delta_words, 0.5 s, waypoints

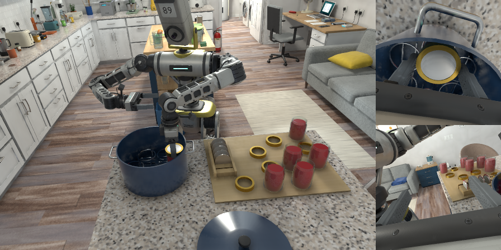R -197 536 1096, 100 0 -8, -8 -1 -100, 104. L -96 627 837, 0 100 0, 4 0 -100, 71. Base. Camera 1664, -3 53 85, 100 7 0

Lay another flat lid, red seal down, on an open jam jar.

R right 0 L down 12 tipaway 0 open 12 B500500500
